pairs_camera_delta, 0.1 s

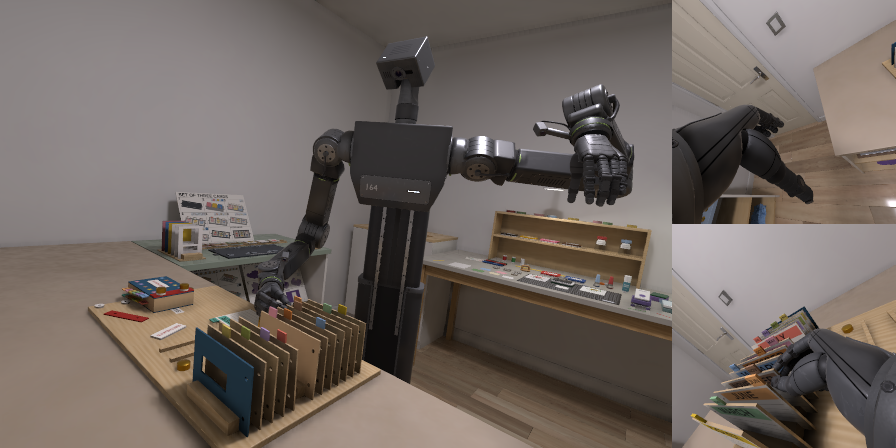R -113 191 778, 72 33 -61, -66 2 -75, 4, tips 13 31 105, 20 48 106, 6 47 105, -8 33 55, -18 33 50. L 429 -45 608, -10 99 12, 29 -8 95, 81, tips 13 10 103, 18 -89 104, 3 -90 105, -11 -90 102, -24 -88 86. Base. Camera 400, 10 -99 -12

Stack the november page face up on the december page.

R: position x=+2 y=+1 z=-2 rotation rx=+0.2 ry=+0.1 rz=+0.1 grip=-4 thumb thumb_x=+0 thumb_y=+5 thumb_z=+0 index index_x=+0 index_y=-5 index_z=+0 middle middle_x=+0 middle_y=-5 middle_z=+0 ring ring_x=+0 ring_y=+0 ring_z=-1 little little_x=+0 little_y=+0 little_z=+0 | L: position x=+0 y=+0 z=+0 | base forward=+0 left=+0 turn_left=+0.0
